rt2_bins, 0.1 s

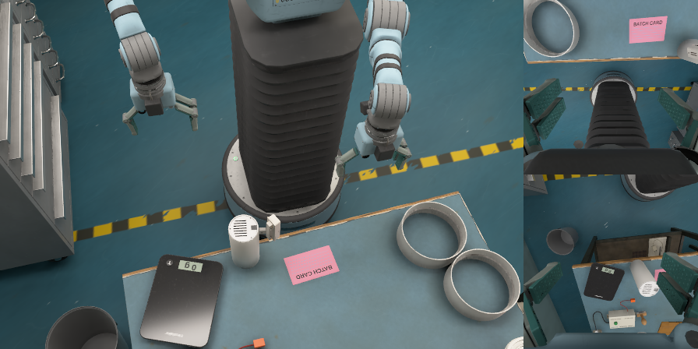R 356 -391 346, 3 3 -100, 8 100 4, 120. L 541 30 308, 0 0 -100, 0 -100 0, 120. Camera 1081 -333 1289, -50 11 -86, 23 97 -1

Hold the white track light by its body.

0 133 124 128 140 121 104 0 128 128 128 128 128 128 0
